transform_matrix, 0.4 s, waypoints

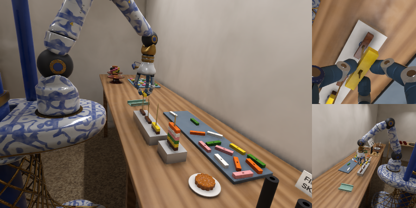R 424 118 150, -4 -1 -100, 100 0 -4, 19, tips 0 -19 146, 14 9 146, -14 9 146. Base. Camera 168 -730 383, 34 89 -31, 94 -33 7
matrix: -0.005 0.999 -0.041 0.424 1.000 0.005 -0.011 0.118 -0.011 -0.041 -0.999 0.150; gripper: 0.019; thumb: 0.000 -0.019 0.146; index: 0.014 0.009 0.146; middle: -0.014 0.009 0.146
base: 0.000 0.000 0.000

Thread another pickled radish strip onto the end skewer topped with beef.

matrix: 0.005 0.999 -0.035 0.425 1.000 -0.005 -0.002 0.117 -0.002 -0.035 -0.999 0.083; gripper: 0.005; thumb: 0.000 -0.015 0.146; index: 0.013 0.007 0.145; middle: -0.013 0.007 0.145
